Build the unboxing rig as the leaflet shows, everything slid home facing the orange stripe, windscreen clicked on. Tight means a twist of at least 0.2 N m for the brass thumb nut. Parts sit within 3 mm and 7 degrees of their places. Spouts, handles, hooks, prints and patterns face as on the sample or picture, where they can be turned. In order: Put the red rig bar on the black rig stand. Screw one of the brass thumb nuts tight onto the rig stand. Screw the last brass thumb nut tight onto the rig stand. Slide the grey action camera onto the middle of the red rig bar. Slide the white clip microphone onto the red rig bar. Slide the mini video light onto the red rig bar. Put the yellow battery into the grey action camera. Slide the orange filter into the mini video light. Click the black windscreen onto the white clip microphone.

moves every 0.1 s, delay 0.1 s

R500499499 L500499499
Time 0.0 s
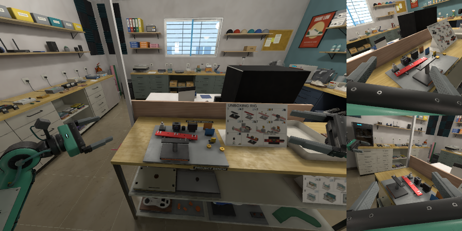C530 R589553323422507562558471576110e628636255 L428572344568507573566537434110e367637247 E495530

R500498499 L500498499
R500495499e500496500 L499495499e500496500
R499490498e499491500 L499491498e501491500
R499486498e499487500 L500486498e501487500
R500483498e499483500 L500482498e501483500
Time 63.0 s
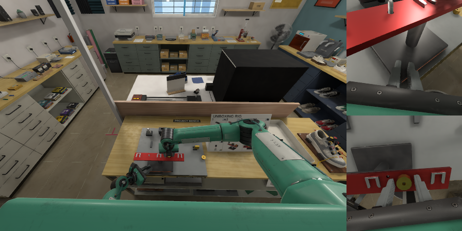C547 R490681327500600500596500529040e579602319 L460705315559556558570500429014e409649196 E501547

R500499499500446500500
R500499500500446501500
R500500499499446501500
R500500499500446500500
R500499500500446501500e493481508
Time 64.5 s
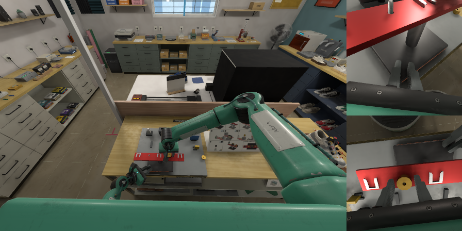C547 R490681327500600500404500474040e569577328 L460705315559556558570500429014e409649196 E501547

R500500499499446501500
R501499500500446501500
R501499500500449501500e493489502
R500500499500469500500
R500499500500489500500
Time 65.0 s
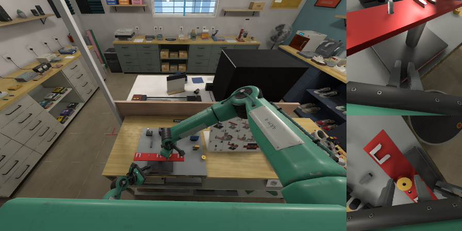C547 R489682327500600500460500408040e565572329 L460705315559556558570500429014e409649196 E501547

hold
R501499499500500500460
hold
hold
R500500499
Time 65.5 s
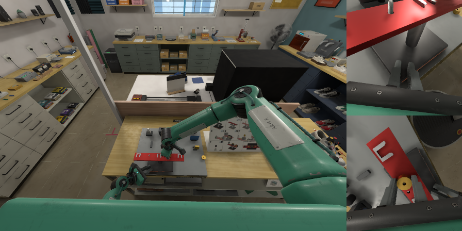C547 R490681327500600500461500408029e566572329 L460705315559556558570500429014e409649196 E501547

R500500499500504500500
R500500499500522500500
R500500499500541499500
R500500499500549499500
R500500499500551499500
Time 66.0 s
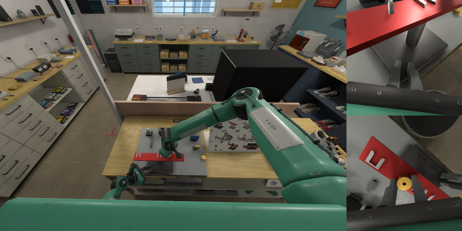C547 R490681327500600500421500438030e567575329 L460705315559556558570500429014e409649196 E501547

R500500499500552500500
R500500500499551500500
R500500500500552500500e505509498
R500500500500553500500
R500500499500553500500
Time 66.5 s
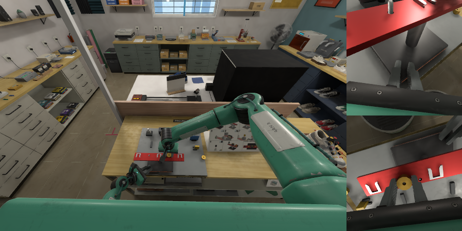C547 R490681327500600500405500530030e571580327 L460705315559556558570500429014e409649196 E501547

R500500499500553499500
R500500500500553499500
R501500500500552499500
R501500500500553499500
R501500500500553498500
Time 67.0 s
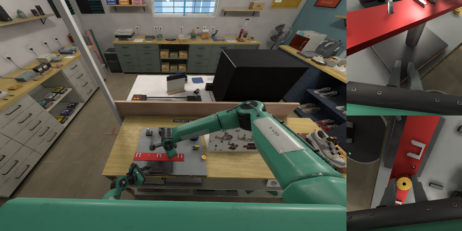C547 R490681327499600501472499596030e575588325 L460705315559556558570500429014e409649196 E501547

R500500499499552499500
R500500499499552499500
R500500499499552499500
R500501499499552499500e503514494
R500501499499552499500
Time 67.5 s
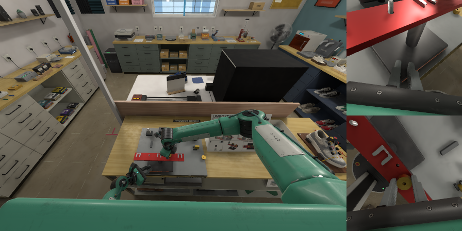C547 R490681327500600501563500577028e578596321 L460705315559556558570500429014e409649196 E501547

R500501499499553499500
R500500499499553500500
R501500499499553500500
R500500499499552500500
R500500500500552499500
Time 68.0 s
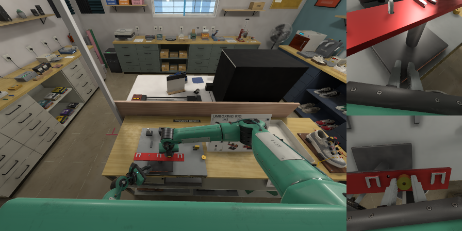C547 R490681327500600500600500491029e580606316 L460705315559556558570500429014e409649196 E501547

R500500499500553499500
R500501499500549500500e502515490
R500501499500531500500
hold
hold
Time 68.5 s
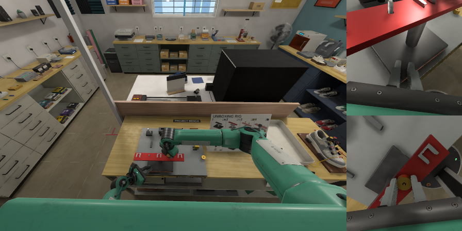C547 R490681327499600500574501432027e581612313 L459705315559556558570500429014e409649196 E501547

hold
R500500499500501499513 L500503498
R500499499 L499499498
R500494499 L498495497
R501487499 L495491494
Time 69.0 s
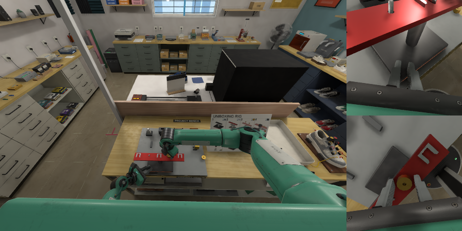C547 R490680326500600500573500432040e581611312 L459704314559557557570500428014e409648194 E501547

R506480499500499500500 L491486489
R513478500500497500500 L489483486500499500500
R529487503500494500500 L492487488500494500500
R543497505500491500500 L497493492500489500500
R552503505500489501500 L502497496500487501500
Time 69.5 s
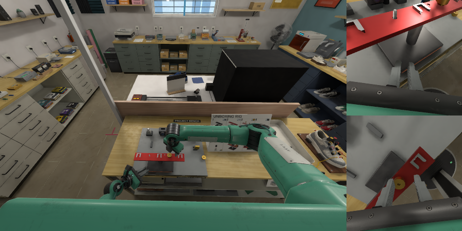C547 R502673328501600500579500438040e594606312 L455698309554557562576499435014e412645186 E501547

R553505505500488501500 L505499497500486501500
R551510506500489500500 L503500497500486500500
R547515506500489500500e534489485 L502499497501488500500
R543523505500490500500 L500500498501492500500
R541529504500491500510 L500500498500495500500
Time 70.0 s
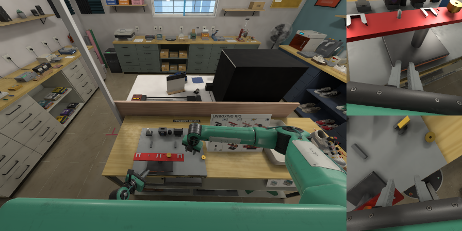C547 R529681332500600500590500456040e614601303 L455697308538557573588500453014e431643178 E501547

R539533504500491500500
R537533504500492500500 L500500499500499500500
R534531503500493499500
R529526503501493499500
R520518502501495500500
